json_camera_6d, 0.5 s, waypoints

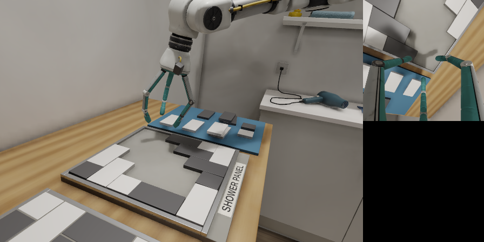R -56 -9 646, -25 88 41, -88 -38 28, 77, tips 0 -44 200, 39 23 200, -39 22 200. Base. Camera 303, 8 -93 -36
{"arm": {"position": [-0.056, -0.009, 0.646], "rotation": [-0.401, 0.295, -0.867, -0.882, -0.379, 0.279], "gripper": 0.077, "thumb": [0.000, -0.044, 0.200], "index": [0.039, 0.023, 0.200], "middle": [-0.039, 0.022, 0.200]}, "base": [0.000, 0.000, 0.000]}

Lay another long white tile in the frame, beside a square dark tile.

{"arm": {"position": [0.098, -0.008, 0.725], "rotation": [-0.402, 0.293, -0.867, -0.910, -0.235, 0.343], "gripper": 0.076, "thumb": [0.000, -0.044, 0.200], "index": [0.039, 0.022, 0.200], "middle": [-0.039, 0.023, 0.200]}, "base": [0.000, 0.000, 0.000]}
